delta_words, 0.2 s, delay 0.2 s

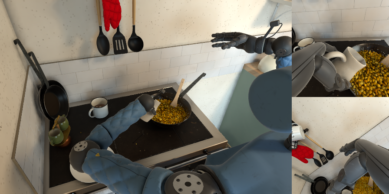R 312 311 769, -98 20 -5, -3 9 100, 96, tips 17 -13 122, 29 106 124, 6 107 125, -18 107 121. L 37 660 738, 42 86 30, 65 -5 -75, 64, tips 16 -7 124, 27 -85 125, 6 -90 124, -16 -86 121. Camera 803, 2 62 78, 100 -3 0

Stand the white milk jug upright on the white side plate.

R right 0 L up 12 tipaway 12 tipright 13 close 15t504459491i498523497m500515498r500506499
